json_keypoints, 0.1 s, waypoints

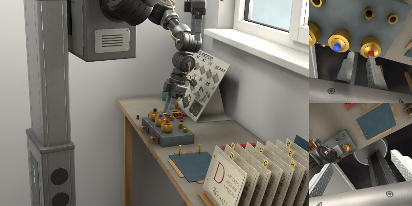R 380 -136 457, 0 0 -100, -45 -89 0, 110. L 373 24 124, -27 6 -96, -15 -99 -1, 25. Base. Camera -502 -1456 701, 46 84 -30, 88 -47 3
{"right": {"points": [379.8, -136.7, 576.6, 409.8, -78.5, 456.8, 350.7, -194.3, 456.4]}, "left": {"points": [406.1, 17.7, 239.6, 369.9, 2.3, 124.1, 376.7, 46.4, 124.7]}, "base": [0.0, 0.0, 0.000]}

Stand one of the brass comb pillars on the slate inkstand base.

{"right": {"points": [380.8, -136.1, 576.6, 410.1, -77.8, 456.8, 351.0, -193.6, 456.5]}, "left": {"points": [438.9, 79.3, 247.7, 411.7, 71.4, 129.3, 418.7, 111.3, 132.0]}, "base": [0.3, 0.0, 0.000]}
